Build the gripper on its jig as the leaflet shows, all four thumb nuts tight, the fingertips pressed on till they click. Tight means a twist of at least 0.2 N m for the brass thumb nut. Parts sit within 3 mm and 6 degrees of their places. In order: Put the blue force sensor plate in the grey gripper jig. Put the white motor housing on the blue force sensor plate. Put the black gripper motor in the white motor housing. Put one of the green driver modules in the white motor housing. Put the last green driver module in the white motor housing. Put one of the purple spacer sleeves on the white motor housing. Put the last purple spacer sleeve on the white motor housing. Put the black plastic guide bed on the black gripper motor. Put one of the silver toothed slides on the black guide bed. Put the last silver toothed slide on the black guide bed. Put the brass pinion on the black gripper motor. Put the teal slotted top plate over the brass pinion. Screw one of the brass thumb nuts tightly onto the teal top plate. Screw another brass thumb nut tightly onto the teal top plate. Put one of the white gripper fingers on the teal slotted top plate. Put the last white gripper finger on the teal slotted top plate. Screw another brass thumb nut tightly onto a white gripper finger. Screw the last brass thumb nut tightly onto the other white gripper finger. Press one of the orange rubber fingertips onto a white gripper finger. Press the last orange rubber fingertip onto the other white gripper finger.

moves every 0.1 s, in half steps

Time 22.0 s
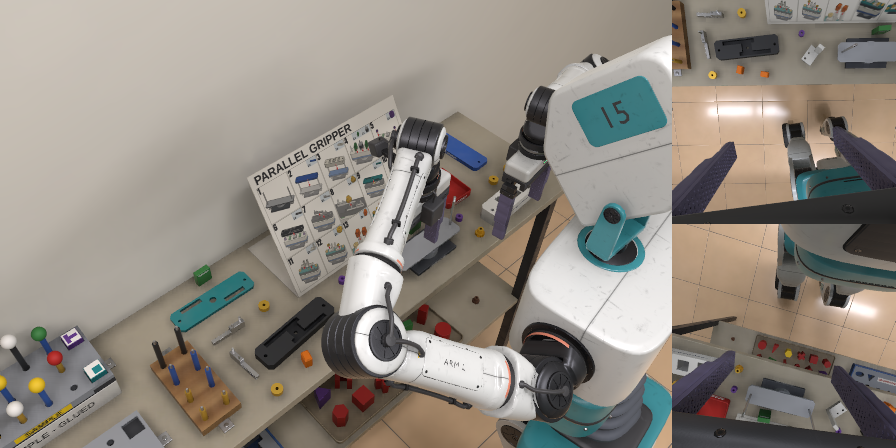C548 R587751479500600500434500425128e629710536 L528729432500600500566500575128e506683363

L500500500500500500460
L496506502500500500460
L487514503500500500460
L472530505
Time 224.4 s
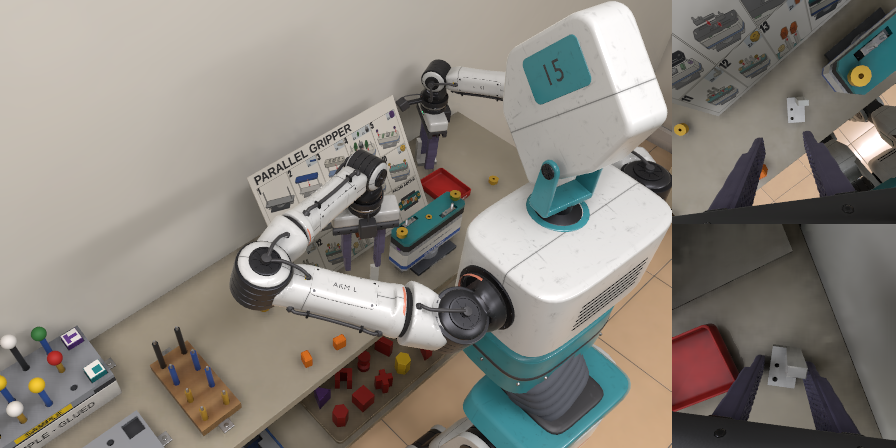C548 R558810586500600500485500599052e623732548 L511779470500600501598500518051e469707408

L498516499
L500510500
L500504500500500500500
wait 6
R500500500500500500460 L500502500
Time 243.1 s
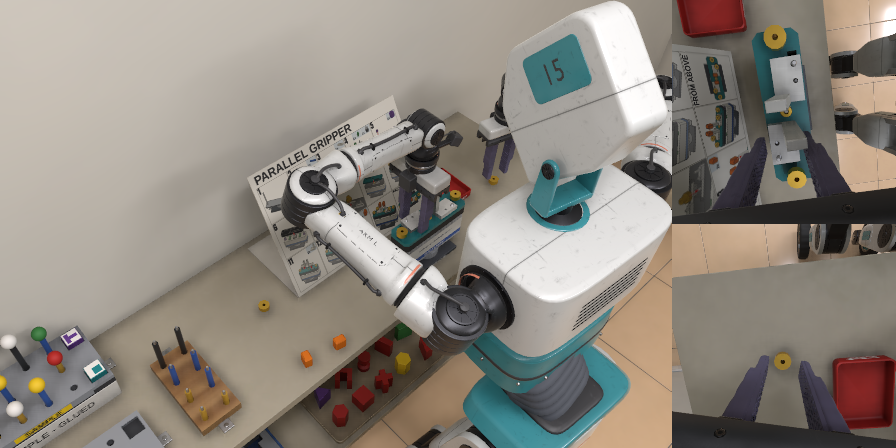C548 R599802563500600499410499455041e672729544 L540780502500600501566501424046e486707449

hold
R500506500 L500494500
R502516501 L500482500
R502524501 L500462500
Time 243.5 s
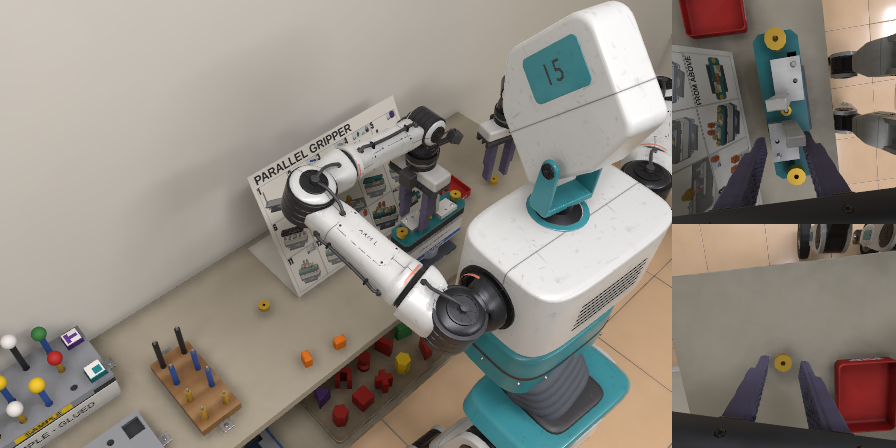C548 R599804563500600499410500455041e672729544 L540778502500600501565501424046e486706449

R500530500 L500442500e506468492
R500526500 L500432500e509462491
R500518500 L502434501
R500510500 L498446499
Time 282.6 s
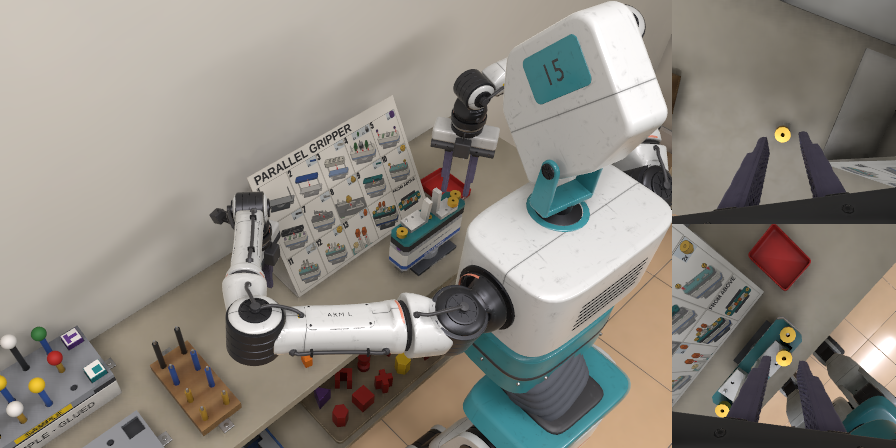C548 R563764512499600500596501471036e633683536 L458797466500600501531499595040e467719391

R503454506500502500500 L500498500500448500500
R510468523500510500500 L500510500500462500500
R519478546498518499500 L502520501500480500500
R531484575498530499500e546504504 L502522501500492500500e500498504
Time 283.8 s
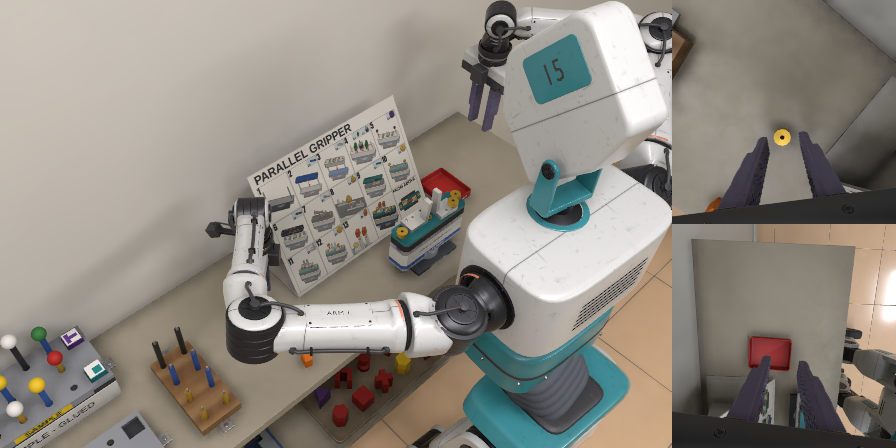C548 R582757559499600499556500417036e655689539 L458801466500600501507499600040e467719392

R511518526500512500500
R504520514
R502516505
R500510500
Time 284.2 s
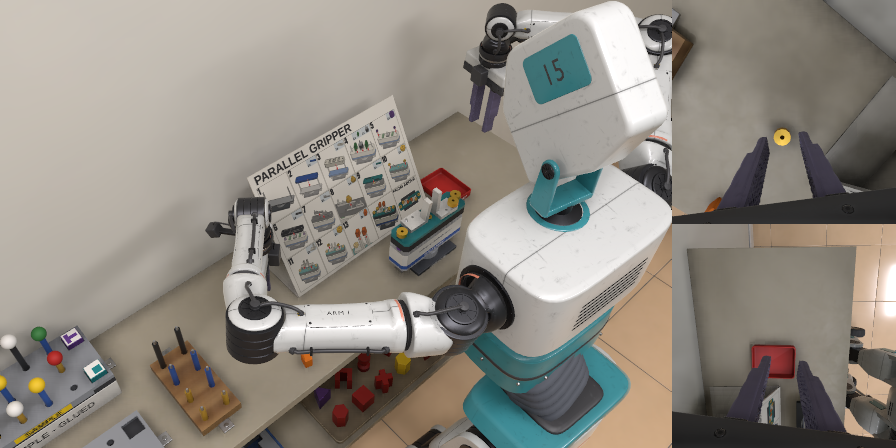C548 R583761562499600499553500415036e655691540 L458801466500600501507499600040e467719392

hold
hold
hold
L499510497
L499522497
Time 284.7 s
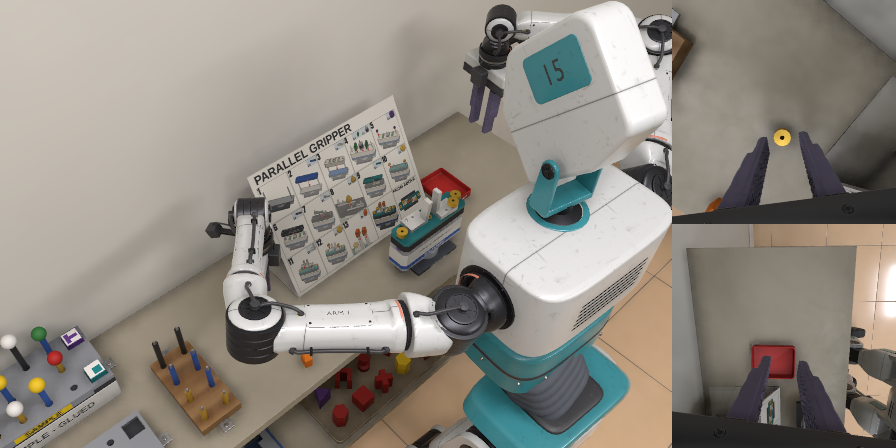C548 R583761562499600499553500415036e655691540 L458802466500600501507499600040e467720392

L499530497
L498530499
L500522500
L500514500
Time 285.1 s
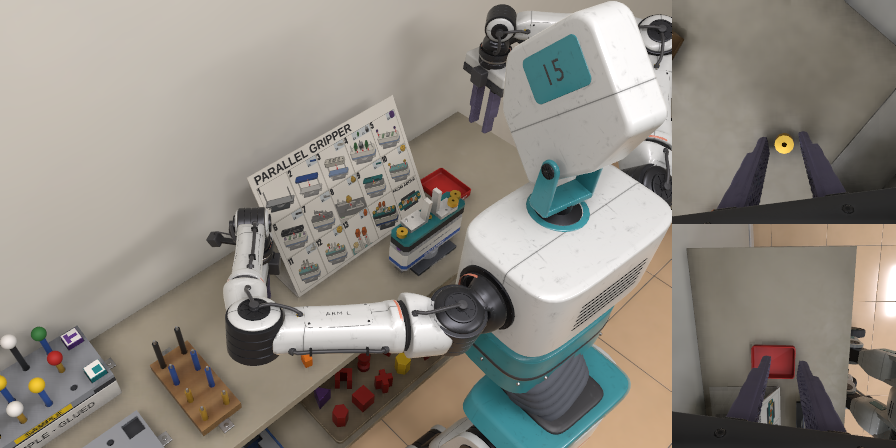C548 R583761562499600499553500415036e655691540 L458808465500600501507499600040e466722393

hold
hold
hold
L500500500500500500460
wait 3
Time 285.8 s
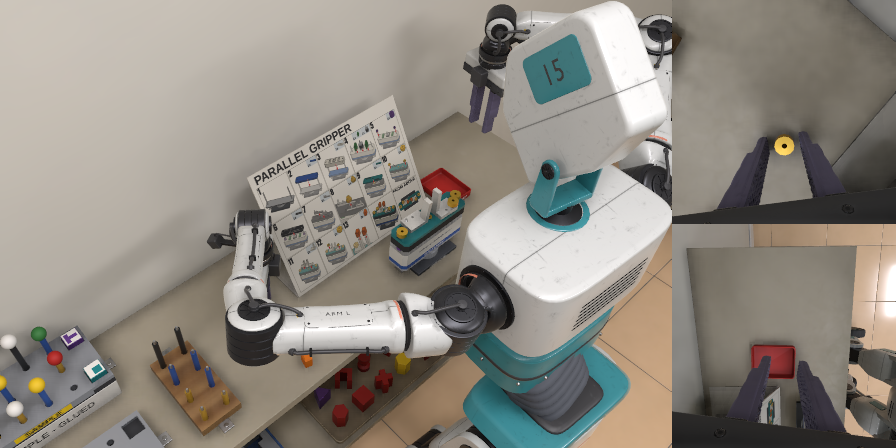C548 R583761562499600499553500415036e655691540 L458809465500600501507499600040e466722393

hold
hold
L500498500
L500488500
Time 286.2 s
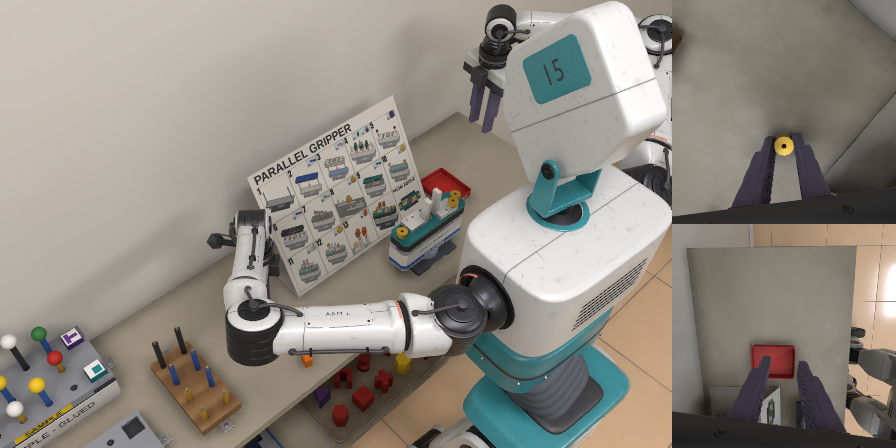C548 R583761562499600499553500415036e655691540 L458809465500600501507499600024e466722393

L504472502
L518452500
L538436502
L565430509
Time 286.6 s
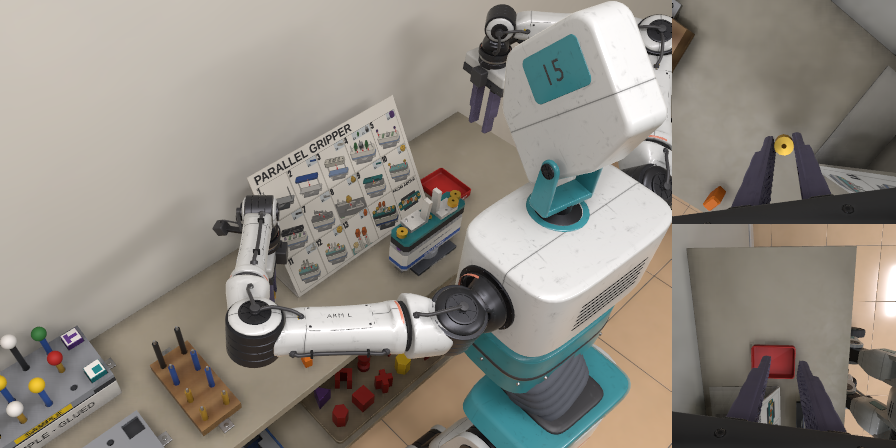C548 R583761561499600499553500415036e655691540 L464797466499600501507499600024e467720391

L587430519e502468517
L600434532e502462539
L607442542e502462556
L607448550e507460569
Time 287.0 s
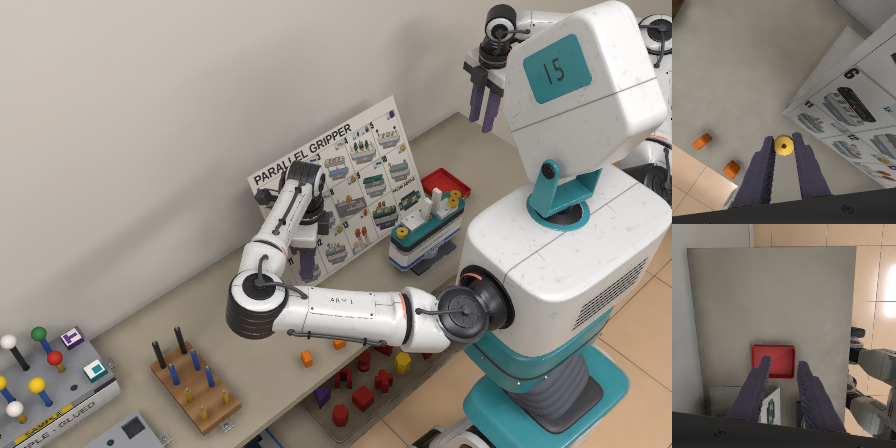C548 R583761561499600499553500415036e655691540 L488782475499600501507499600024e468710403

L605452553
L606452556
L605454558
L604454557e534458586
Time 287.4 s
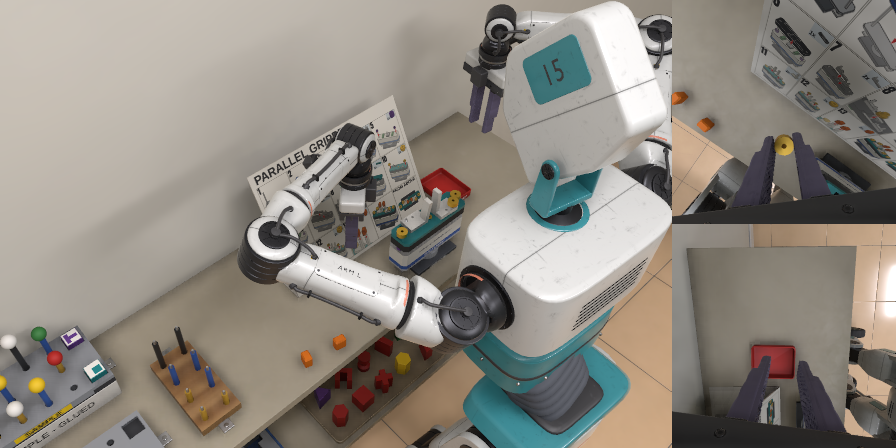C548 R583761562499600499553500415036e655691540 L508773485499600500507500600024e471704418

L602456556503502499500e542458583
L593460551e544466575
L583468544e543474565
L569474536e540480553
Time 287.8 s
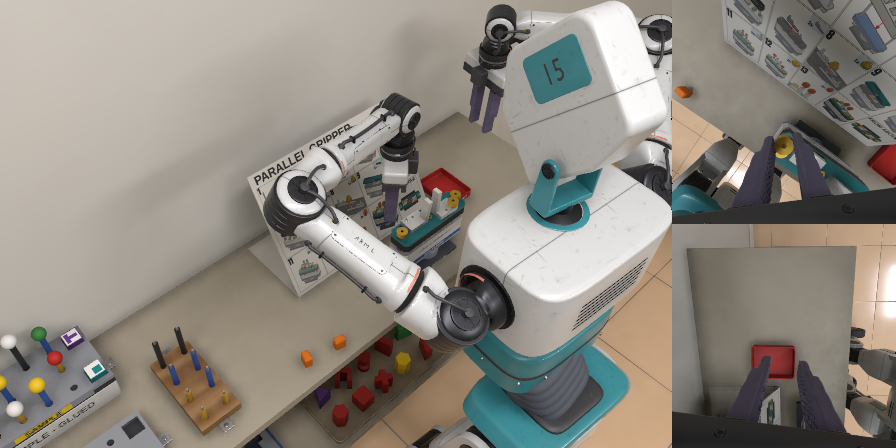C548 R583761562499600499553500415036e655691540 L528765496499600501508499600024e481696435

Re497494496 L556480532e534484543
L542492524
L528502515
L514510507
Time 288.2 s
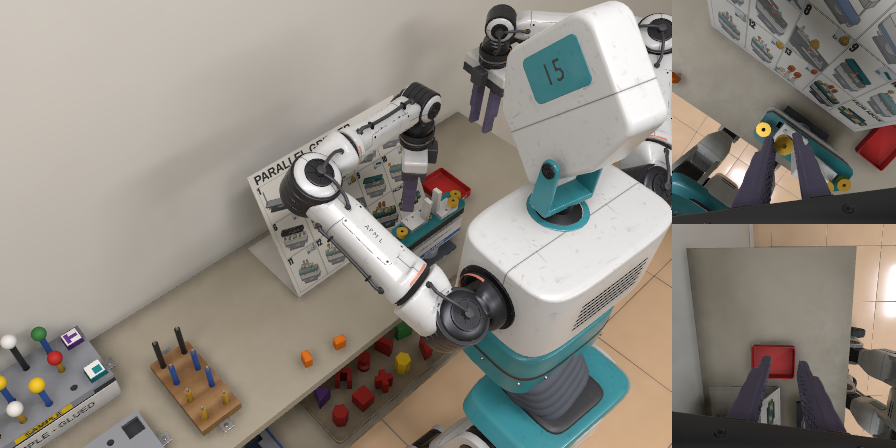C548 R583761562499600499553500415036e655690539 L536764500499600501507499600024e487693443

L504512502
L500510500
hold
hold
hold
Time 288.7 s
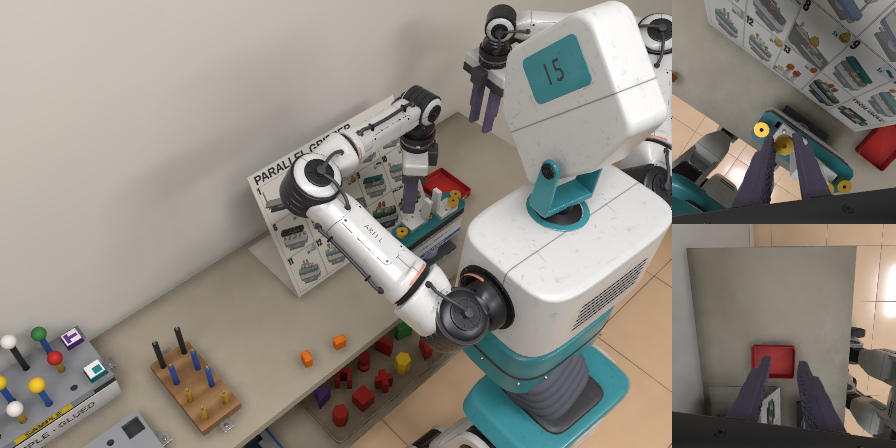C548 R583761562499600499553500415036e655690539 L536766500499600501507499600024e487694443

L500508500
L499520502
L499530502
L499536502
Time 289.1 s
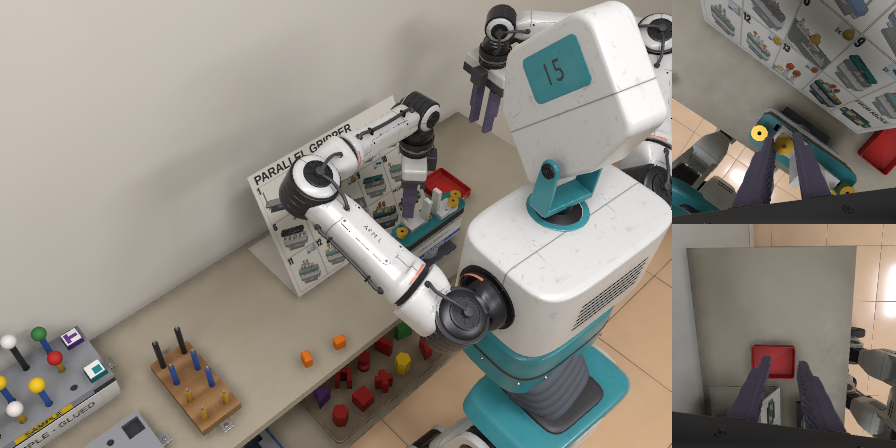C548 R583761562499600499553500415036e655690539 L536771501499600501508499600024e487696444

L499532502
L499522502
L500514500
L500510500
